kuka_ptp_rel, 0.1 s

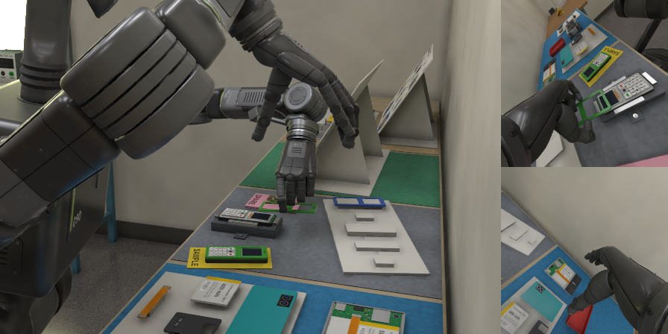R joints 136 31 -82 110 93 -97 79, 431 -70 293, 0 0 -100, 100 0 0, 96, tips 15 -12 123, 21 106 124, 4 106 125, -13 107 122, -28 104 102. L joints 83 69 -68 104 120 -82 -66, 417 272 49, 0 -1 -100, 17 99 -1, 27, tips 16 -18 107, 16 -75 107, 6 -44 67, -10 -41 60, -21 -40 55. Torso joints 185. Base. Camera 409 -869 500, -6 95 -30, 100 6 2

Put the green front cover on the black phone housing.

L: PTP_REL {A1 -0.31, A2 0.64, A3 0.15, A4 1.00, A5 0.16, A6 0.02, A7 -0.40}
L: GRIP(23.3)
